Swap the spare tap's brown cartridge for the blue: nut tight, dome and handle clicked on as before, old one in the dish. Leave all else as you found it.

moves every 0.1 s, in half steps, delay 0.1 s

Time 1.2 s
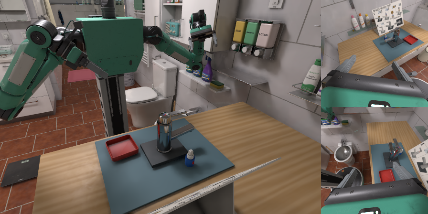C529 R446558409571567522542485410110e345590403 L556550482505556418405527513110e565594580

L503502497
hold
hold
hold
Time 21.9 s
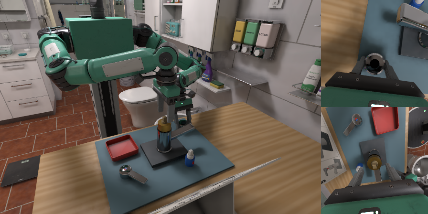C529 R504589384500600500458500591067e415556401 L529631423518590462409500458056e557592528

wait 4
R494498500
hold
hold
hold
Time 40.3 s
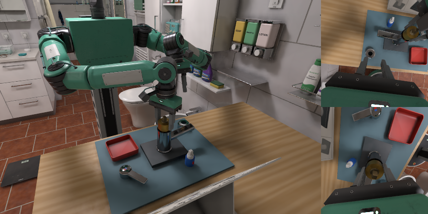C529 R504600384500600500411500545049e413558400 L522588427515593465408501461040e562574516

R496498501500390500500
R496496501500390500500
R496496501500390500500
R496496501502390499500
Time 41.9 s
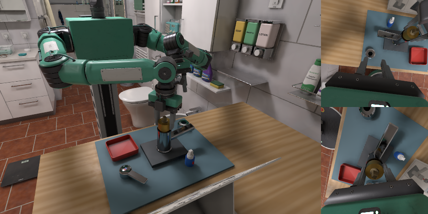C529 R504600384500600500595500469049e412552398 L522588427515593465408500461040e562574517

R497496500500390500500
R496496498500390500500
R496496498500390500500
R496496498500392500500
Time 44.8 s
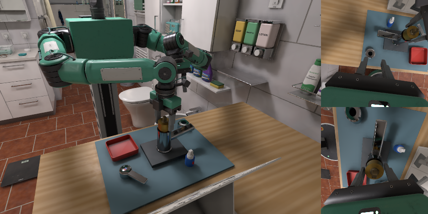C529 R504600384500600500564500423057e412552398 L522588427515593465408500461040e562575516

hold
R497498503500498500482
hold
R496498501500500500500
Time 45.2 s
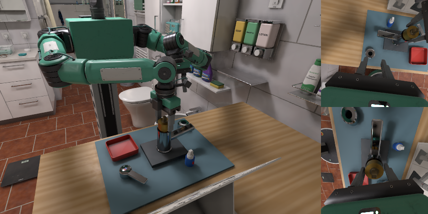C529 R504600384500600500563500422057e412552398 L522588427515593465408500461040e562575516

hold
R497496500500480500500
R497496500500442500500e507502505
R497496500500416500500
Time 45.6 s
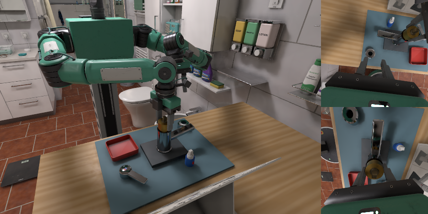C529 R504600384500600500568500426049e412552398 L522588427515593465408500461040e562575516

R497494500500408500500
R496494501500408500500
R496494501500408500500
R496492501500406500500
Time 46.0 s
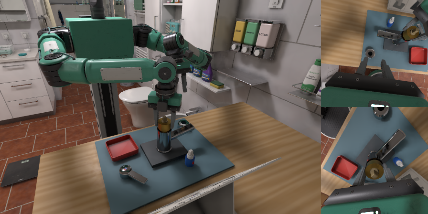C529 R504600384500600500600500491049e412551398 L522588427515593465408500461040e562575516

R496492501500406500500
R496490501500408500500
R496490501500408500500
R496490501500408500500
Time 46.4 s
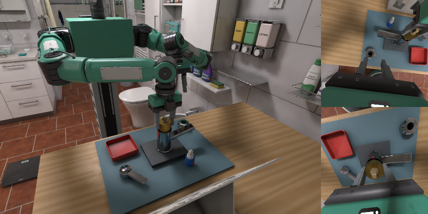C529 R504600384500600500586500550049e412550398 L522588427515593465408500461040e562574516

R496488501500406500500
R496488501500428500500
R496494501500466500500
hold
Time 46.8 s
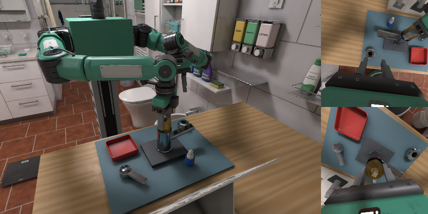C529 R504599384500600500537500593049e412548398 L522588427515592465408501461040e562574516

hold
hold
R496490501
R496482501 L494496500
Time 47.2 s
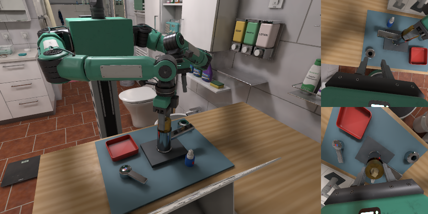C529 R504599384500600500536500593049e412548398 L522588427515593465408500461040e562574516

R496468501 L489494491
R496456501 L483490478e497482476
R493446498500502500500e504482502 L470480457497498500500e492462451
R486440493500506500500 L459470438
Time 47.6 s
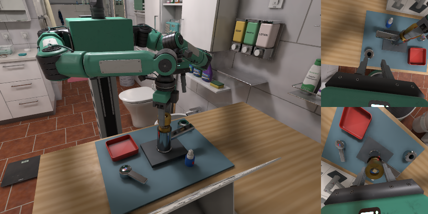C529 R504593384500600500536500593049e412545398 L521587425515593465408500461040e561573514

R469440480500512500500 L448464426497498500500e472464416
R450444467500516500500 L444462421496498498500e469450416
R431462454502520499500 L446464420
R418478446500520500500 L449472420496500498500
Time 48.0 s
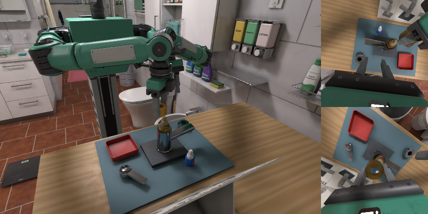C529 R496580378500600500545500589049e403539394 L510580407517592463409500459040e554562492

R413494440500520500500 L458490425496498498500
R413502440500520500500 L470506433
R415506442500518500500 L485516452497500500500
R415508442500516500500 L495516473
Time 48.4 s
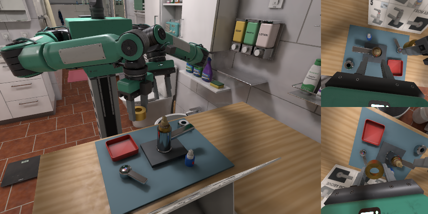C529 R480579366500600500557500582049e391540389 L503579393518591462409500458040e547560482

R415508442500516500500 L499508490497500500500
R415508442501514502500
R417504445500512503500
R424502450498512501500
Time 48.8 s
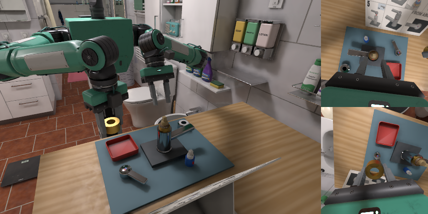C529 R459581352500600501567499574049e372542385 L502581389518590461409500458040e545561481

R443500462
R465498478500504500500
R485496492
hold
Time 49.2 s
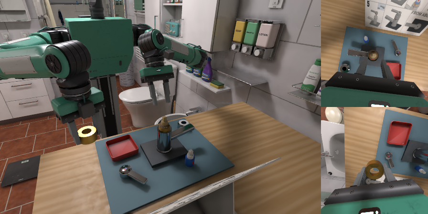C529 R449582344500600500570500571049e366542385 L502581388518590461409500458040e545561481

hold
hold
hold
R500498503
R501498504 L501498504
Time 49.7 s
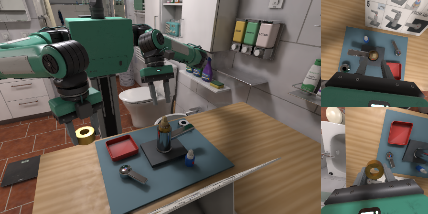C529 R448582344500600500571500571049e366542385 L502581389518590461409500458040e545561481

R502498506
L501498504
hold
hold
hold
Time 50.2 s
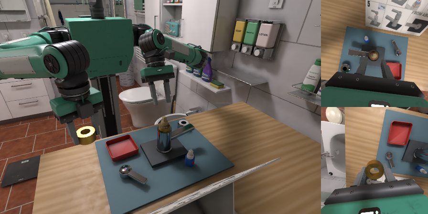C529 R449582344500600500571500571049e366542385 L502581389518590461409500458040e545561481

L502506499500500500497
L503518495500498500488
L505534488
L510544484500498500500
L510546484500498500500
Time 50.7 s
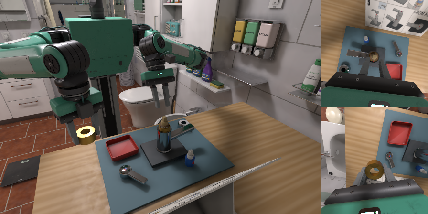C529 R448582344500600500571500571049e366542385 L503587386518590461409500458028e544564481

L508538485
L505524490500498500500
L503512497
hold
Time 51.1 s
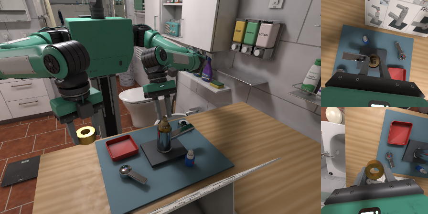C529 R449582344500600500571500571049e366542385 L505594383519591462410500456028e544566480

hold
L500498503499500498472
hold
hold
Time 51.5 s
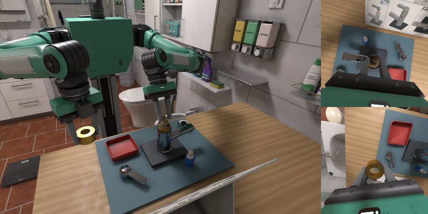C529 R448582344500600500571500571049e366542385 L505595383519590462410500456027e543567481

hold
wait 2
L500490503
L500480503
L498466501
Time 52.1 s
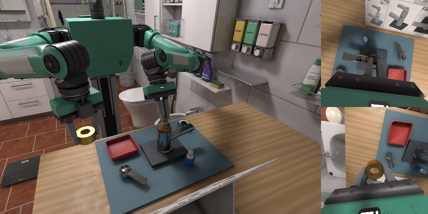C529 R449582344500600500571500571049e366542385 L505594383519590462410501456011e544566480

L494454502500502500500
L480446504500508500500
L457448506498514501500
L432470507498520501500
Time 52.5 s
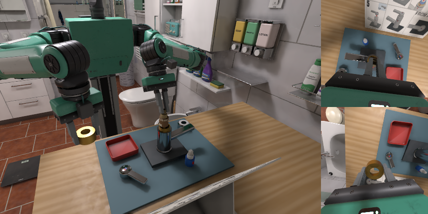C529 R449582344500600500571500571049e366542385 L503585383518590461409501459011e543562479

L409498508500526500500
L399526509500528500500
L400544508500528500500
L404560509500528500500
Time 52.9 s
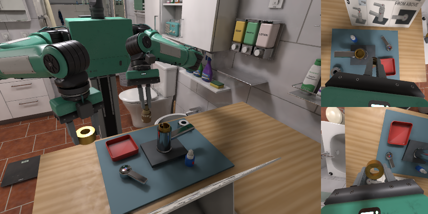C529 R448582344500600500571500571049e366542385 L482586384510590458402500478011e536564473

L413570510500528500500
L427578508500528500500
L441578506498526501500
L463564506500520503500
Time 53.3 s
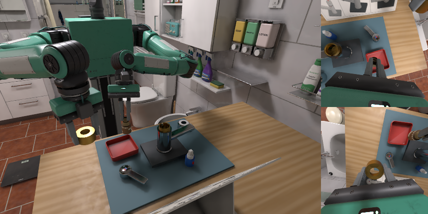C529 R448582344500600500571500571049e366542385 L466599385502590457400501496011e532570471

L481542506500512500500
L493518504500506500500
hold
hold
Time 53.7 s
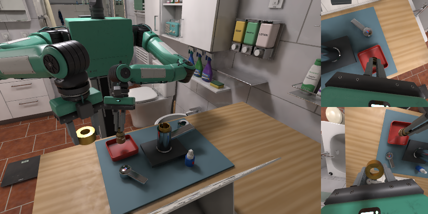C529 R448582344500600500571500571049e366542385 L461610386497590457400500507011e530576471

hold
hold
L501504502
L501512502
L501522502
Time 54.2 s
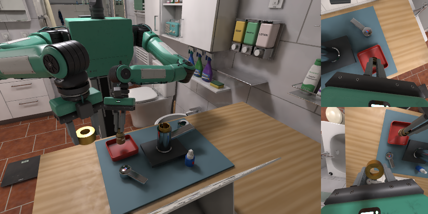C529 R448582344500600500571500571049e366542385 L461611386497590457400500507011e530576471

L503528503
L503528503
L501524502
L501516502
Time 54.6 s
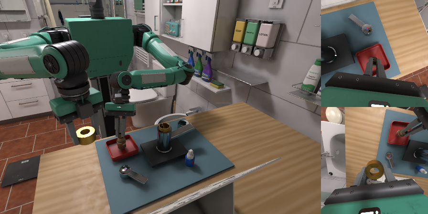C529 R448582344500600500571500571049e366542385 L461618386497590457400500507011e529580473

L500508503
hold
hold
L500500503500500500522
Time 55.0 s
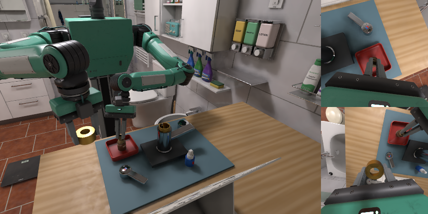C529 R448582344500600500571500571049e366542385 L461619386497590457400500507011e529580473

hold
hold
hold
L502492506
L501482510
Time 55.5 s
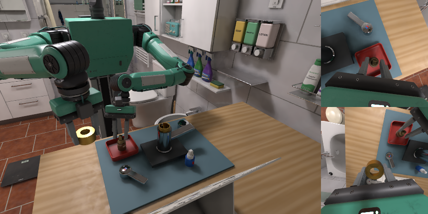C529 R448582344500600500571500571049e366542385 L461619386497590457400500507033e529580473

L508462512501496502500
L518440514504490502500
L536430508507484505503
L559432494510478505500
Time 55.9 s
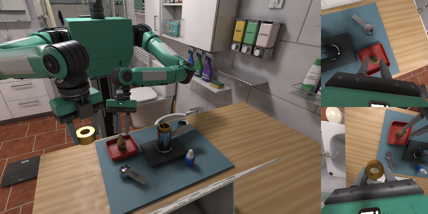C529 R448582344500600500571500571049e366542385 L463609388498591459400499502033e532575473

L581442483512474505500
L592454478512472505500
L598468475510472505500
L600476474510472505500
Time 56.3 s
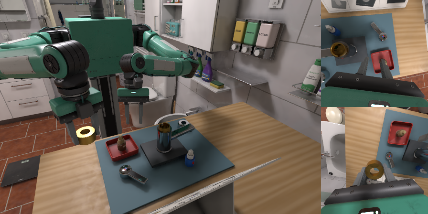C529 R448582344500600500571500571049e366542385 L479599384502594466401496485036e535569473

L602484474511472504503
L602490474511470501500
L603500471510470502500
L601508470508470501500
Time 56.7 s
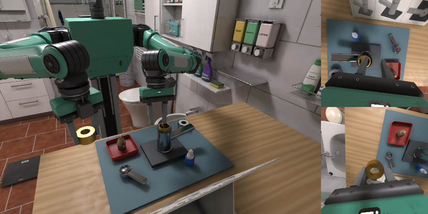C529 R448582344500600500571500571049e366542385 L504596377506597476408496460039e537563473

L595520472508472501500
L584532474509472498500
L562536480506476498500
L538532488503484497500
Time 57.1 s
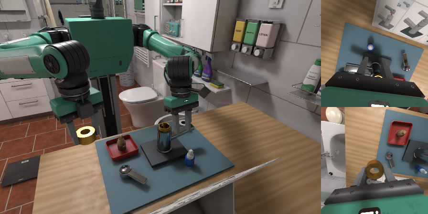C529 R449582344500600500571500571049e366542385 L523602371510598485419499442039e534561470

L517520495502492499500
L506508500
hold
hold
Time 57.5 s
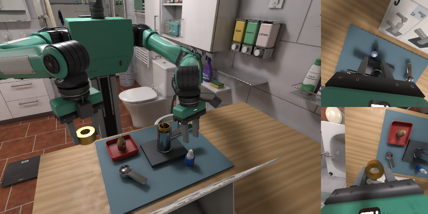C529 R448582344500600500571500571049e366542385 L527605369511599487422500437039e533562469

hold
L501506502500506500497
L501518502500512500489
L503536497500518500500
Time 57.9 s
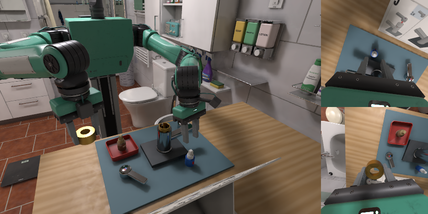C529 R448582344500600500571500571049e366542385 L527607369510599486420500440028e533562469

L505548496500520500500
L503550495500514500500
L502542496499508498500
L502526499
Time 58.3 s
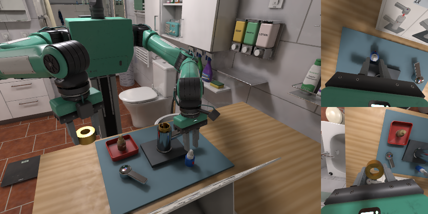C529 R449582344500600500571500571049e366542385 L528617367509599486414500449028e531566469

L501514502
hold
hold
L500498503498500501472
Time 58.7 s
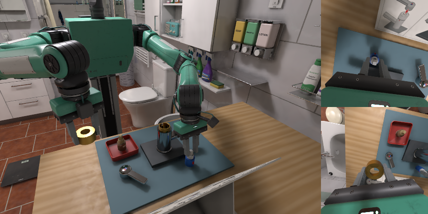C529 R448582344500600500571500571049e366542385 L528620367509598485413501450028e531567469

hold
hold
hold
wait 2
L498490504500510500500
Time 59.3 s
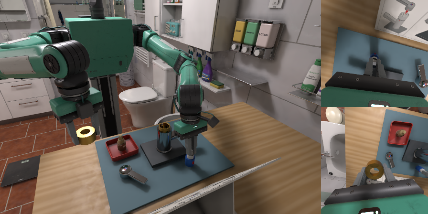C529 R448582344500600500571500571049e366542385 L528620367509598485413500450011e531568469

L497482503500524500500
L497470503500546500500
L495460504500564500500
L495452504500574500500
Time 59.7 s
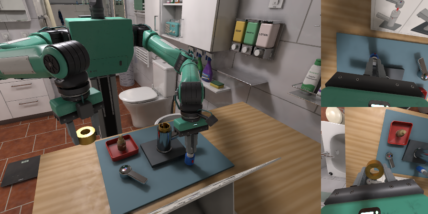C529 R449582344500600500571500571049e366542385 L528617367506598483405500468011e532566470

L494448505500578500500
L492448507500580500500
L490450506499582498500
L488450508499584498500e487478485
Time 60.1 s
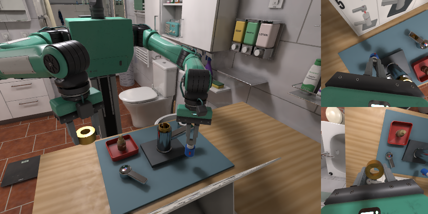C529 R449582344500600500571500571049e366542385 L527605367494599484405500532011e534559470

L487452509500582500500
L485452510500582500500
L486450512500582500500
L483452515500582500500
